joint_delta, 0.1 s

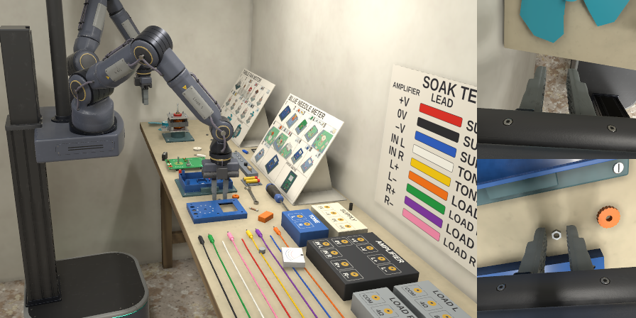R joints 54 46 16 88 -43 40 -92, 401 -509 14, 0 0 -100, 98 -18 0, 22. L joints 21 20 -11 119 -25 32 -10, 342 379 124, 2 0 -100, 2 -100 0, 23. Torso joints 575. Base. Camera -75 -1843 646, 35 87 -34, 93 -36 3

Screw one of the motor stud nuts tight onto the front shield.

R499501500499500500500478 B500500500
